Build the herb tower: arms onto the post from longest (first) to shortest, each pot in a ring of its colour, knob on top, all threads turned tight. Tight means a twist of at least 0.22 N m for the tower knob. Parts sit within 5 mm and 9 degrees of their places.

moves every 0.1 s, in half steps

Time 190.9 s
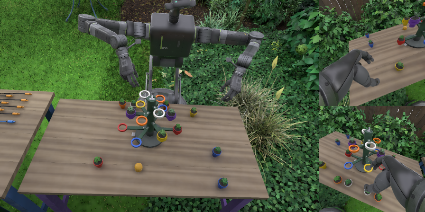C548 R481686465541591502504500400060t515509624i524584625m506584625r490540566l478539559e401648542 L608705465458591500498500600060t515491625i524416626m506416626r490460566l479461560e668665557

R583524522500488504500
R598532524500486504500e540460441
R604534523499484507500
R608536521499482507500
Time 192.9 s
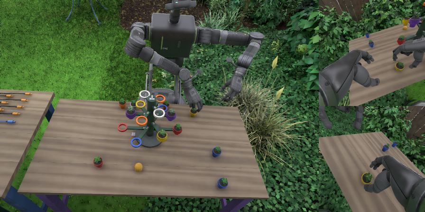C548 R570726459518598511551500414060t515509624i524584625m506584625r490540566l478539559e476648489 L608705465458591500498500600060t515491625i524416626m506416626r490460566l479461560e668665557

R502506499
hold
hold
hold
R497514499t500502500i500499500m500499500
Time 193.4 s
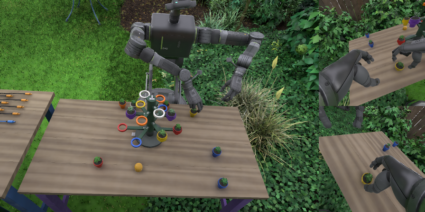C548 R570726459518598511551501414060t515509624i524584625m506584625r490540566l478539559e477649489 L608705465458591500498500600060t515491625i524416626m506416626r490460566l479461560e668665557

R496530500t500506500i500497500m500497500r500500499l501500499
R496542500t500501500i500499500m500499500r501500500l501500500
R497542499t500505500i500497500m500497500r500500499
R498538501t500499500i499500500m500499500r500500501l500500501
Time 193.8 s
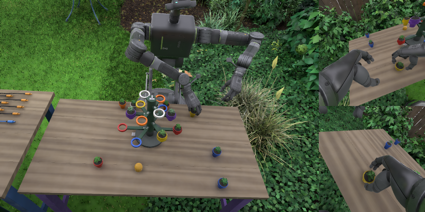C548 R570734459518598511551501414053t515514625i524581625m506582625r490540565l479539559e477654488 L608705465458591500498500600060t515491625i524416626m506416626r490460566l479461560e668665557

R496528502i499500500
R497514504i500501500
hold
R499498503499500498500
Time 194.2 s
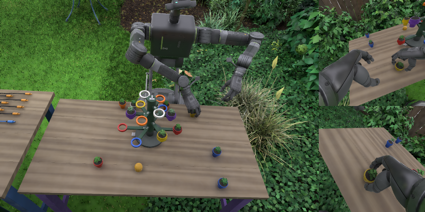C548 R570738459518598511551501414055t515512624i524582625m506581625r490540566l479539560e478657488 L608705465458591500498500600060t515491625i524416626m506416626r490460566l479461560e668665557

hold
hold
hold
R498498501t500505500i500495500m500495500
R498500501
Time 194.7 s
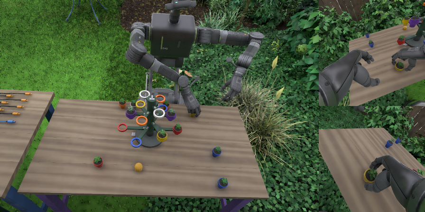C548 R570737459518598511551500414050t515514625i524579626m506579625r490540566l479539560e477657488 L608705465458591500498500600060t515491625i524416626m506416626r490460566l479461560e668665557

Rt500505500i500495500m500495500
Rt500504500i500495500m500495500
Rt500504500i500495500m500495500
Rt500499500i500495500m500501500
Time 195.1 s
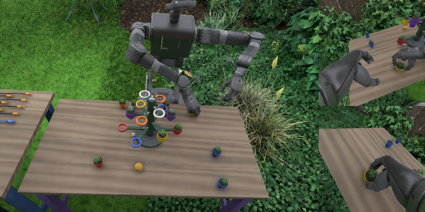C548 R570738459518598511551500414043t515517625i524574626m506574625r490540566l479539560e477657488 L608705465458591500498500600060t515491625i524416626m506416626r490460566l479461560e668665557

Rt500502500i500499500m500499500
Rt500507499i500498499m500497499r500500499l500500499
Rt501513498i499496499m500495499r500500497l500500497
R498494501t501513498i499495499m500495499l501500497
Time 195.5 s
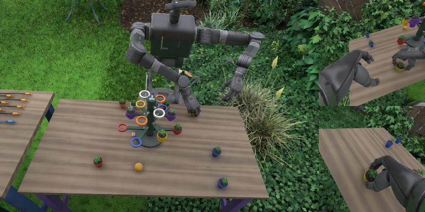C548 R570738459518598511551500414041t515518624i524574625m506574625r490540564l479539558e477657488 L608705465458591500498500600060t515491625i524416626m506416626r490460566l479461560e668665557

R498476501500502500500i499494499m500493499r500500497
R493454504500506500500r500500497l501501497
R465436507500516500500r500500497
R436430511498526501500m500494498r500500497l500500498
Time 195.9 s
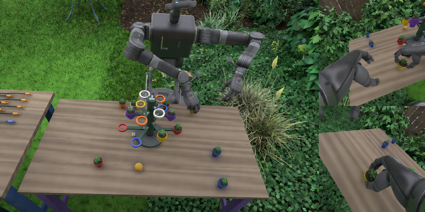C548 R566729459519598510545500411041t515518624i523573625m506574626r490540561l479540555e475652489 L608705465458591500498500600060t515491625i524416626m506416626r490460566l479461560e668665557

R411428515500534500500r500500497l500500498e434438520
R401430517500540500500
R398436516500542500500r500501498l500501498
R398440516500544500500
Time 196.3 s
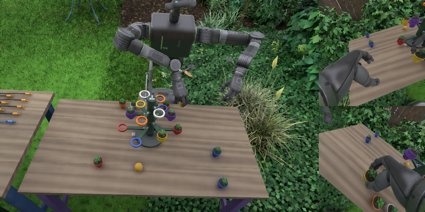C548 R548717462521598504521499402041t515518624i523573625m506574625r490540558l479541552e461641493 L608705465458591500498500600060t515491625i524416626m506416626r490460566l479461560e668664558

R400442516501544502500
R402442515501544502500r499501499l500501499e441456537
R402444515501542502500e445454542
R401446513500542500500
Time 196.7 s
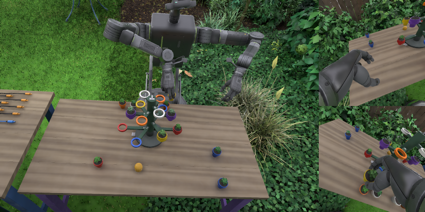C548 R530706464521598498493500400041t515518624i523573625m506574625r490541557l478542551e449633500 L608705465458591500498500600060t515491625i524416626m506416626r490460566l479461560e668665558

R399446509500544500500r500501499
R401450504501544502500
R396452495503544501500
R394456487503544501500e447484545
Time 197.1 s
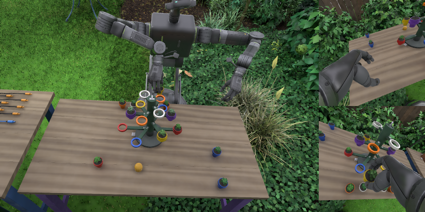C548 R511697463520598493465500406041t515518624i523573625m506574625r490542556l478542551e438628508 L608705465458591500498500600060t515491625i524416626m506416626r490460566l479461560e668664558

R391464471500544500500e451492541
R395474453500542500500e464500530
R411492436500536500500e479510511
R428506427501530502500
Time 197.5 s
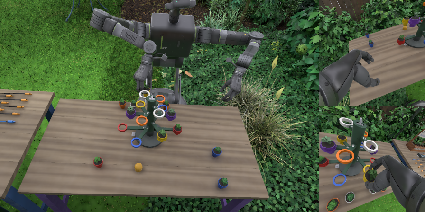C548 R492693453518598488442501419041t515518624i523573625m506574625r490542556l478542551e429628514 L608705465458591500498500600060t515491625i524416626m506416626r490460566l479461560e668665557

R451514435499520503500
R471514452
R487508475
hold
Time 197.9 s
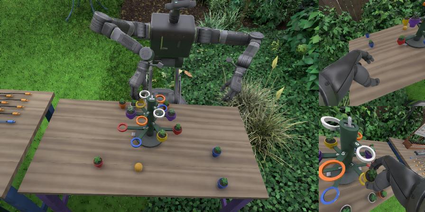C548 R487696444516598487437500423041t515518624i523573625m506574625r490542556l478542551e430631512 L608705465458591500498500600060t515491625i524416626m506416626r490460566l479461560e668665558

hold
hold
hold
hold
R497514499
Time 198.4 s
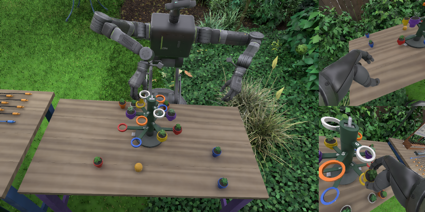C548 R487696444516598486437500423041t515518624i523573625m506574625r490542556l478542551e430631512 L608705465458591500498500600060t515491625i524416626m506416626r490460566l479461560e668665558

R497528495501500502500
R498542496
R497544499
R499538503
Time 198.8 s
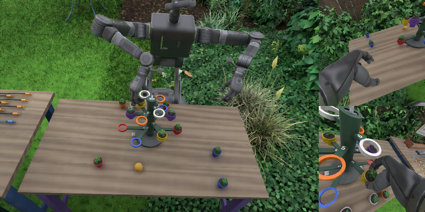C548 R487704444515598487437499423041t515518624i523573625m506574625r490542556l478542551e431634510 L608705465458591500498500600060t515491625i524416626m506416626r490460566l479461560e668665558

R498526501
R498512501
hold
hold
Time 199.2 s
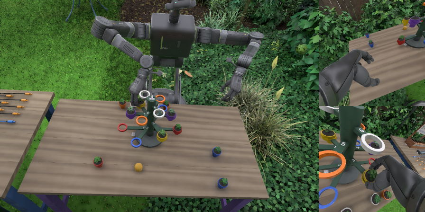C548 R487707444515598487437499423041t515518624i523573625m506574625r490542556l478542551e431636508 L608705465458591500498500600060t515491625i524416626m506416626r490460566l479461560e668665558

R499500503t500509499i500496500m500495499r500501500
Rt500503500i500499500m500498500
Rt500499500i500501500m500501500r500499500
R496498502t500499500i500501500m500501500r500499500
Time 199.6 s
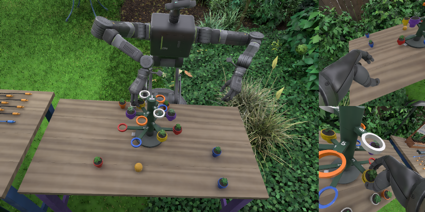C548 R487707444515598487437499423043t515516625i524574626m506575626r490542556l478542551e431636508 L608705465458591500498500600060t515491625i524416626m506416626r490460566l479461560e668665558

Rt500499500i500502500m500502500
Rt500498500i500503500m500502500
Rt500495500i500506500m500506500r500500501l500499501
Rt500493500i500508500m500508500r500498503l500500503
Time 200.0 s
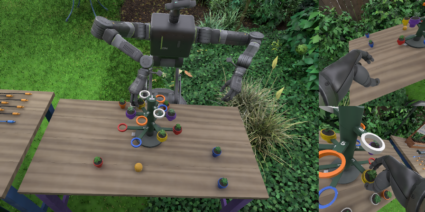C548 R487707444515598487437499423052t515513625i524579626m506580626r490541557l478541552e431636508 L608705465458591500498500600060t515491625i524416626m506416626r490460566l479461560e668665558

Rt500495500r500499506l500499503
Rr500499504l501497504
Rr500500503l501498504
R496492509502498499500r500500502l501499503
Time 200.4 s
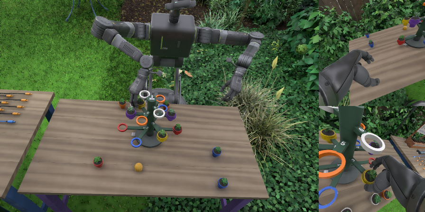C548 R487707444515598487437499423060t515509625i524584626m506584626r490540562l479539557e431636508 L608705465458591500498500600060t515491625i524416626m506416626r490460566l479461560e668665558

R487478523502494499500r500500502
R472472541500488500500r500500502l500500502e455488543
R451478561499476498500r500500502e427502569
R436500571499468498500r500500502e405524587
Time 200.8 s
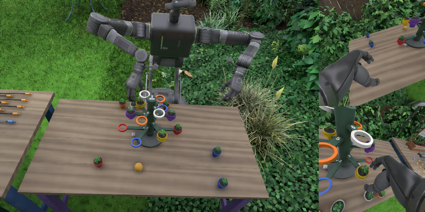C548 R481703452517598489445500416060t515509625i524584626m506584626r490540565l479539559e423635516 L608705465457591500498500600060t515491625i524416626m506416626r490460566l479461560e668664558

R426526570499460498500e390568597
R424550562500458500500e394600600
R420564555500458500500e406612609
R422570549502462499500e428600609
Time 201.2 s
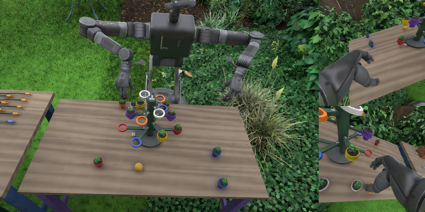C548 R466713463519598494470500405060t515509625i524584626m506584626r490540566l479539559e403651535 L608705465458591500498500600060t515491625i524416626m506416626r490460566l479461560e668664558

R433568544499466498500e449584603
R446564535500474500500
R464556523
R481536512500496500500
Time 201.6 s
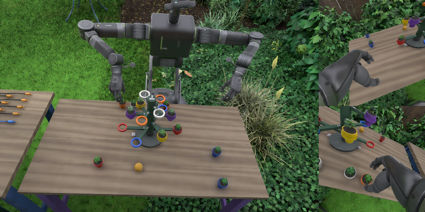C548 R457725469520598497484500401060t515509625i524584626m506584626r490540566l479539559e396663550 L608704465458591499498500600060t515491625i524416626m506416626r490460566l479461560e668665557

R494518505
hold
hold
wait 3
R502498499
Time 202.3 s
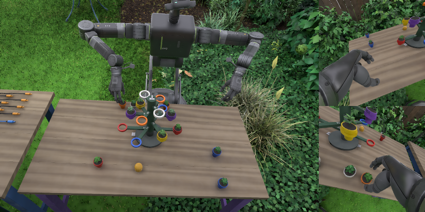C548 R457726470521598497484500401060t515509625i524584626m506584626r490540566l479539559e396664551 L608705465458591500498500600060t515491625i524416626m506416626r490460566l479461560e668665557

hold
hold
hold
R498514501t500502500i500498500m500498500
R500530500t500503500
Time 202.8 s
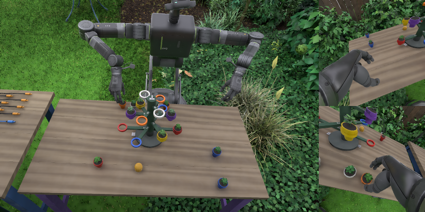C548 R457727469521598497484500401059t515509625i524583626m506584626r490540566l479539559e396664551 L608705465458591500498500600060t515491625i524416626m506416626r490460566l479461560e668665557

R500544500t500508500i500496500m500496499r500501498l500501498
R500544500t500500499i500500499m500499500r500501500l500500501
R500538500t500499500i500501500r500500501l500500501
R501528502i500501500
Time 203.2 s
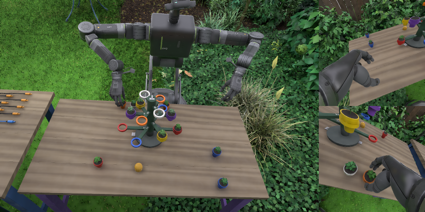C548 R457736469521598497484500401055t515512624i524582625m506582625r490541566l478539560e396665548 L608705465458591500498500600060t515491625i524416626m506416626r490460566l479461560e668665557

hold
R499504503
hold
hold
R500500500t500505500i500495500m500495500
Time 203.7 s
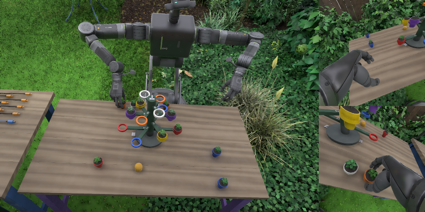C548 R457738469521598497484500401055t515512625i524582625m506582626r490540566l478539560e396666548 L608705465458591500498500600060t515491625i524416626m506416626r490460566l479461560e668665557

hold
R500500500t500505500i500495500m500494500
Rt500504500i500495500m500494500
Rt500504500i500495500m500494500
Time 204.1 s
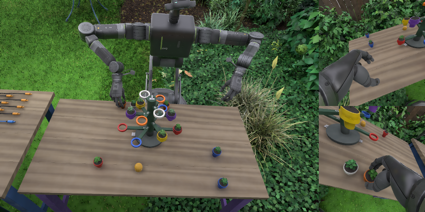C548 R457738469521598497484500401043t515517625i524574625m506575626r490540566l478539560e396666548 L608705465458591500498500600060t515491625i524416626m506416626r490460566l479461560e668665557

Rt500499500i500495500m500500499
Ri500495500
Rt500505499i500499500m500497499r500500499
Rt501511498i499499499m500494499r500500498l501500498
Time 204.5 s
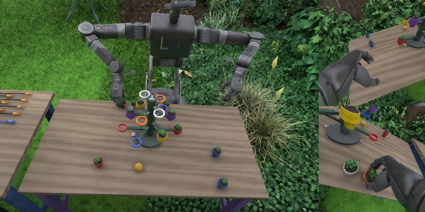C548 R457738469521598497484500401042t515516625i524572626m506574625r490540566l478539560e396666548 L608705465458591500498500600060t515491625i524416626m506416626r490460566l479461560e668665557

R498496501t501515498i499497499m500493499r500500497
R499478503t501513498i499495499r500500497l501500497
R502454499m500493498r500500497
R507426487t500511498i500494499r500500497l501500497
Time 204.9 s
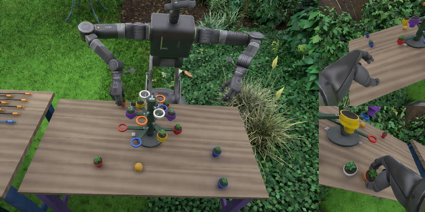C548 R457733469521598497484500401040t515518624i523573625m506574625r490540562l479539556e396665549 L608705465458591500498500600060t515491625i524416626m506416626r490460566l479461560e668665557

R513408473r500500497
R519396459
R524392451i499495499r500500497l500500498
R525390449
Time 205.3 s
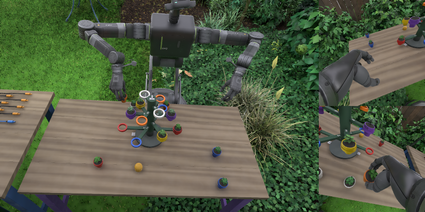C548 R461713461521598497484500401040t515518624i524572625m506574625r491540559l479539553e398660544 L608705465458591500498500600060t515491625i524416626m506416626r490460566l479461560e668665557

R526390446
R524392447r499501498l500501499
R527392448
R526394446
